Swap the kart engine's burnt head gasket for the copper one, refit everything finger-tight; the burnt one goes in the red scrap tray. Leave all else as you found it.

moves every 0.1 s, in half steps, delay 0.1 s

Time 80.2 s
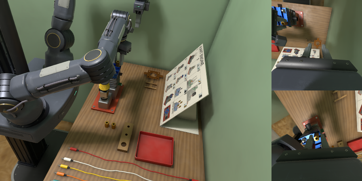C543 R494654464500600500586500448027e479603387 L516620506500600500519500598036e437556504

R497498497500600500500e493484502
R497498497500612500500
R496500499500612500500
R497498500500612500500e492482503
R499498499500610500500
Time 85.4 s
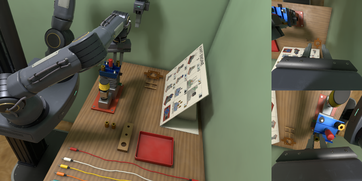C543 R493655464500600500404500471018e472589388 L516620506500600500519500598036e437556504

R499494499500388500500
R499494499500388500500e513524498
R499492499500388500500
R499492499500388500500
R499492499500388500500e511522500
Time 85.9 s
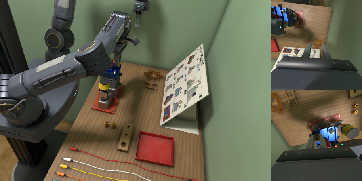C543 R493655464500600500475500403018e476596387 L516620506500600500519500598036e437556504

R499492499500388500500e511524500
R499492499500388500500e510522501
R499492499500386500500e509518503
R499492499500388500500e507516501
R499492499500412500500e506512503
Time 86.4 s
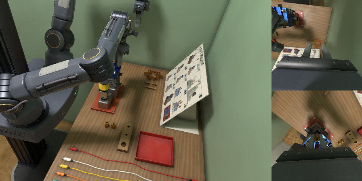C543 R493655464500600500568500427018e479602387 L516620506500600500519500598036e437556504

R499492499500454500500
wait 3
R499492499500502500514
R499492499500502500509
hold
hold
